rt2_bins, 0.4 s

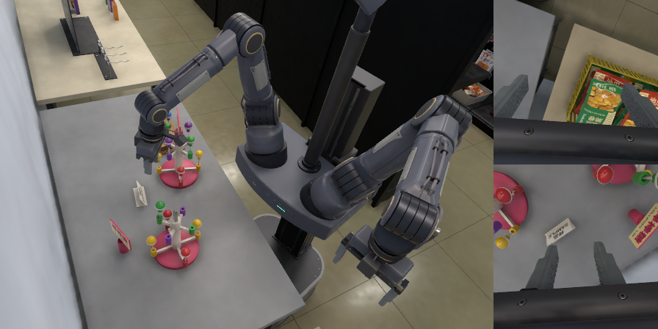R 490 -237 256, 4 -6 -100, 80 59 0, 41. L 380 403 394, 0 0 -100, 0 100 0, 110. Base. Camera 857 428 1068, -54 -44 -72, -73 67 13

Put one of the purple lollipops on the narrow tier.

0 100 57 112 131 130 157 159 128 128 128 128 128 128 0 128 128 128
